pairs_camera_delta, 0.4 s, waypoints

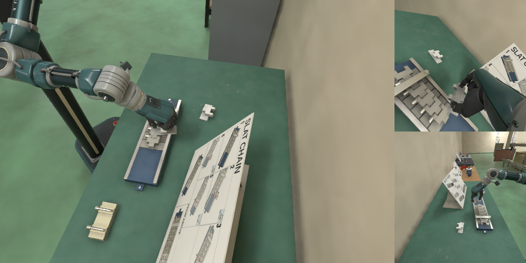R -108 -22 748, -1 58 81, 100 -6 6, 23, tips 16 20 124, 15 72 126, 6 45 63, -10 43 56, -22 42 51. Base. Camera 1611, 2 -59 -81

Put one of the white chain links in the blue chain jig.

position x=-48 y=+55 z=-6 rotation rx=-0.2 ry=+7.8 rz=+10.9 grip=-14 thumb thumb_x=+1 thumb_y=+12 thumb_z=-2 index index_x=+1 index_y=-12 index_z=-2 middle middle_x=+0 middle_y=+0 middle_z=+0 ring ring_x=+0 ring_y=+0 ring_z=+0 little little_x=+1 little_y=-1 little_z=+0 | base forward=+0 left=-1 turn_left=+0.0
